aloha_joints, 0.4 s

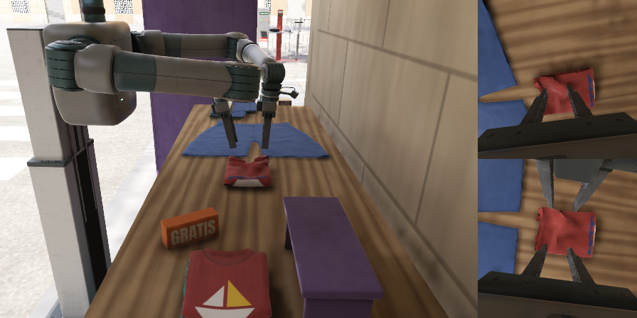R joints 85 -1 -97 110 -109 89 114, 467 130 126, 22 1 -97, -4 -100 -2, 50. L joints 90 30 -100 100 91 -82 -112, 586 128 127, -7 1 -100, -4 -100 -1, 50. Torso joints 739. Base. Camera 527 -1159 593, -3 92 -38, 100 3 1
[1.569, 0.517, -1.751, 1.745, 1.596, -1.429, -1.960, 0.39, 1.488, -0.019, -1.700, 1.912, -1.910, 1.551, 1.992, 0.39, 0.739, 0.000, 0.000, 0.000]

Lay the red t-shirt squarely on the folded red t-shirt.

[1.567, 0.311, -1.782, 1.609, 1.628, -1.471, -1.874, 0.39, 1.455, 0.196, -1.703, 2.091, -1.962, 1.481, 1.959, 0.38, 0.736, 0.000, 0.000, 0.000]
